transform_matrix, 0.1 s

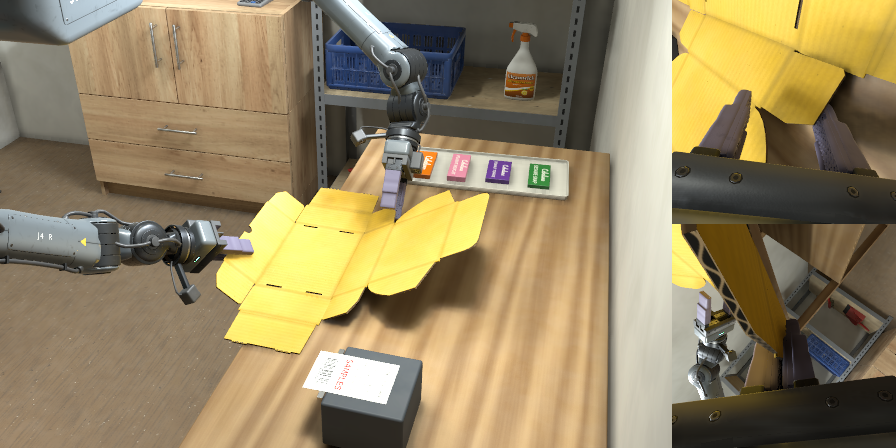R 290 -11 37, 50 75 -44, -66 0 -75, 7. L 515 189 45, 2 -72 -69, -1 69 -72, 60. Base. Camera 806 -1051 784, -26 81 -52, 95 30 -2
right matrix: 0.558 -0.663 0.498 0.290 -0.665 0.001 0.747 -0.011 -0.496 -0.748 -0.441 0.037; gripper: 0.007
left matrix: -1.000 -0.008 0.021 0.515 -0.021 0.695 -0.719 0.189 -0.009 -0.719 -0.695 0.045; gripper: 0.060
base: 0.000 0.000 0.000

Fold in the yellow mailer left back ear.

right matrix: 0.554 -0.670 0.495 0.290 -0.670 -0.006 0.742 -0.010 -0.494 -0.742 -0.452 0.037; gripper: 0.000
left matrix: -0.996 -0.009 0.087 0.494 -0.069 0.694 -0.716 0.178 -0.054 -0.720 -0.692 0.061
